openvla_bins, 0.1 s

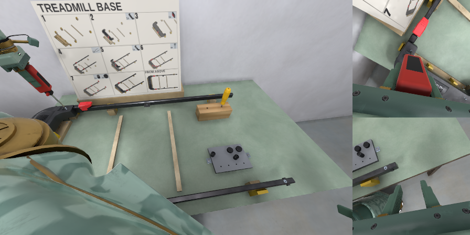R 472 248 310, 2 18 98, 100 2 -2, 40. L -599 -157 507, 0 64 77, 48 67 -56, 42. Base. Head 32 50. Camera 550, 0 -64 -77

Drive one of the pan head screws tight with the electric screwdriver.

128 128 128 128 128 128 93 129 130 131 128 128 128 74 128 128 128 128 128
